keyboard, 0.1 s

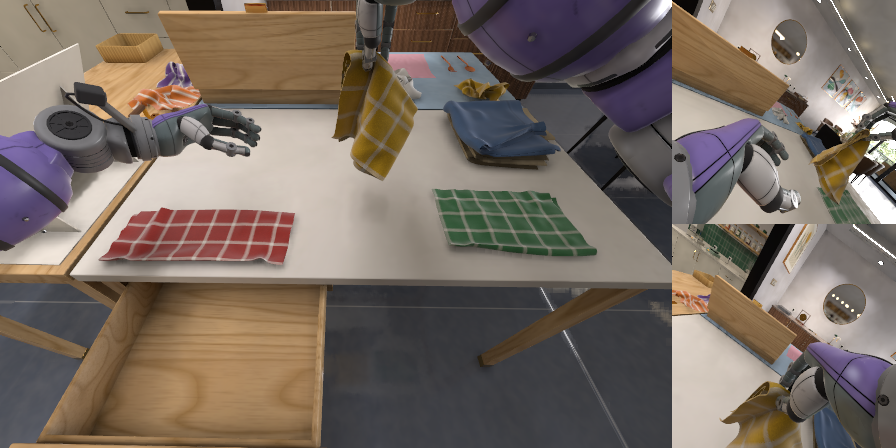R 46 140 441, -1 97 26, -6 -26 96, 1, tips 14 42 122, 21 57 125, 4 57 125, -13 53 121. L -153 251 402, 94 34 -8, -9 0 -100, 45, tips 15 -17 124, 21 -77 125, 4 -76 125, -13 -77 122. Base. Head 0 50. Camera 1252, 0 77 64, 100 0 0

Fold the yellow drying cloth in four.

R> x1 L> x1
